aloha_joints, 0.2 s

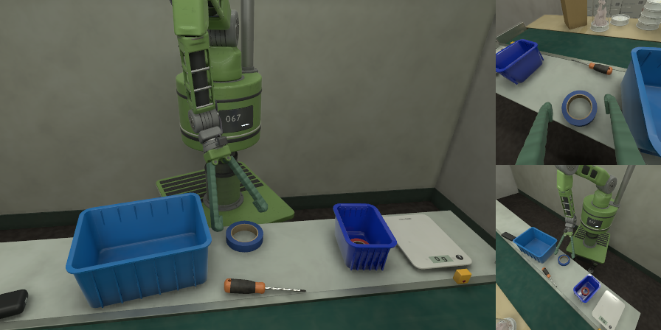R joints 33 62 132 147 50 -12, 551 -154 820, 63 9 -77, 14 -99 0, 138. Torso joints 105. Camera 1222 -483 1407, -78 40 -48, 46 89 1
[0.577, 1.080, 2.296, 2.565, 0.873, -0.202, 0.98, 0.105]

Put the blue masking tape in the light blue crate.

[0.582, 1.082, 2.294, 2.562, 0.867, -0.197, 0.98, 0.105]
